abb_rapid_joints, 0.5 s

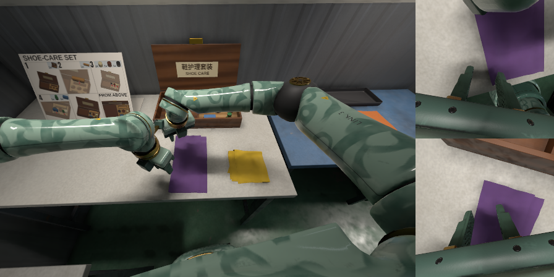R joints 86 9 -97 80 -137 82 34, 543 21 878, 26 11 -96, 32 -95 -3, 38. L joints 91 31 -104 113 99 -83 71, 413 80 879, 5 -11 -99, -62 -78 6, 38. Torso joints 320. Base. Head -12 52. Camera 147 -16 1348, 60 -13 -79, -21 -98 0
T_ROB_R: MoveAbsJ [86.2,9.1,-96.5,79.7,-136.6,82.1,34.0], vmax, fine, tool0;
T_ROB_R: g_MoveTo 38.4;
T_ROB_L: MoveAbsJ [91.1,30.7,-104.0,113.1,99.3,-83.0,71.1], vmax, fine, tool0;
T_ROB_L: g_MoveTo 38.4;
Set_torso [319.7];
Set_base [0.0,0.0,0.0];
Set_head [-12.0,52.1];

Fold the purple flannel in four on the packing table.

T_ROB_R: MoveAbsJ [86.3,18.9,-97.5,92.0,-132.2,75.3,17.5], vmax, fine, tool0;
T_ROB_L: MoveAbsJ [87.8,31.7,-99.5,108.3,99.5,-79.7,42.3], vmax, fine, tool0;
